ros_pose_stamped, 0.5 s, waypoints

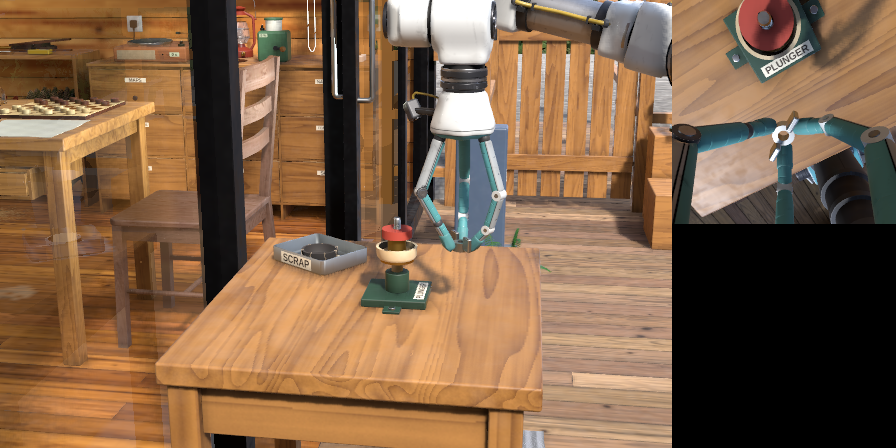R 381 25 918, 0 1 -100, -83 -56 0, 16, tips 0 -15 199, 12 7 199, -12 8 199. Camera 223 1270 1296, 25 -93 -27, -97 -25 -2
pose: {position: {x: 0.3807, y: 0.0250, z: 0.9179}, orientation: {x: -0.882, y: 0.470, z: 0.001, w: 0.002}}
gripper: {position: 0.0158}
thumb: {thumb_x: 0.0000, thumb_y: -0.0145, thumb_z: 0.1993}
index: {index_x: 0.0115, index_y: 0.0075, index_z: 0.1991}
middle: {middle_x: -0.0122, middle_y: 0.0081, middle_z: 0.1994}

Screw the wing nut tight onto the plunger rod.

pose: {position: {x: 0.4635, y: -0.0009, z: 0.9603}, orientation: {x: -0.888, y: 0.460, z: 0.002, w: 0.002}}
gripper: {position: 0.0008}
thumb: {thumb_x: 0.0000, thumb_y: -0.0036, thumb_z: 0.1953}
index: {index_x: -0.0015, index_y: -0.0005, index_z: 0.1941}
middle: {middle_x: 0.0018, middle_y: -0.0019, middle_z: 0.1934}
